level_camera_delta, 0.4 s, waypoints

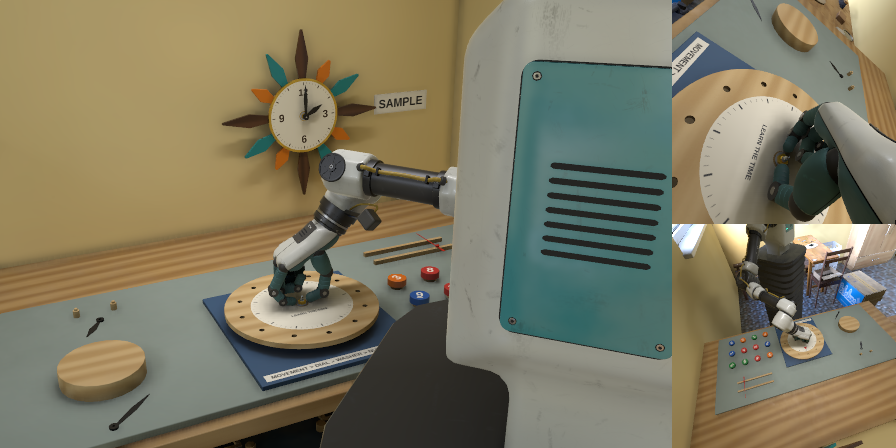R -57 552 1037, 1 100 0, -95 1 -31, 6, tips 18 32 106, 18 63 108, 6 44 74, -10 40 66, -22 39 59. Base. Camera 590, 0 37 93, 100 0 0

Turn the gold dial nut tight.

R498500497499420501501t500500500i500500500m500500500l501500500 B500500500
